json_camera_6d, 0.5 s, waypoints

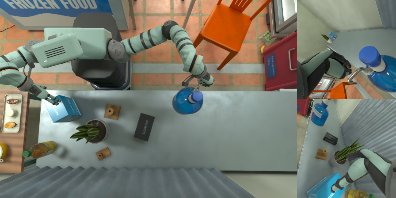R -474 -20 857, 1 11 99, 71 70 -9, 81, tips 13 -10 103, 18 89 104, 4 90 105. L 265 -78 863, 0 12 99, -95 -30 4, 1, tips 12 -35 103, 18 -48 104, 4 -49 105. Base. Camera 1941, -1 -12 -99
{"right": {"position": [-0.474, -0.020, 0.857], "rotation": [0.705, -0.706, 0.074, 0.709, 0.699, -0.087], "gripper": 0.081, "thumb": [0.013, -0.010, 0.103], "index": [0.018, 0.089, 0.104], "middle": [0.004, 0.090, 0.105]}, "left": {"position": [0.265, -0.078, 0.863], "rotation": [-0.300, 0.947, -0.113, -0.954, -0.298, 0.039], "gripper": 0.001, "thumb": [0.012, -0.035, 0.103], "index": [0.018, -0.048, 0.104], "middle": [0.004, -0.049, 0.105]}, "base": [0.000, 0.000, 0.000]}

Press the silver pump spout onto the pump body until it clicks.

{"right": {"position": [-0.475, -0.021, 0.856], "rotation": [0.705, -0.706, 0.074, 0.710, 0.699, -0.088], "gripper": 0.081, "thumb": [0.013, -0.010, 0.103], "index": [0.018, 0.089, 0.104], "middle": [0.004, 0.090, 0.105]}, "left": {"position": [0.314, -0.144, 0.842], "rotation": [-0.299, 0.948, -0.112, -0.954, -0.296, 0.041], "gripper": 0.066, "thumb": [0.012, 0.002, 0.104], "index": [0.018, -0.081, 0.105], "middle": [0.004, -0.080, 0.105]}, "base": [0.000, 0.000, 0.000]}
